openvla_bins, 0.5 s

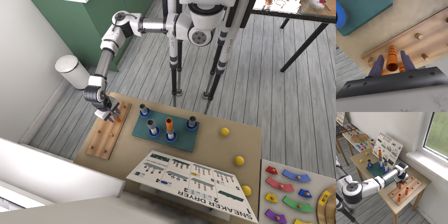R -286 24 828, 6 43 90, -51 79 -34, 46. Base. Camera 815, -6 -43 -90

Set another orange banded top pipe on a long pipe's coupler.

128 128 129 128 128 128 22 128 128 128
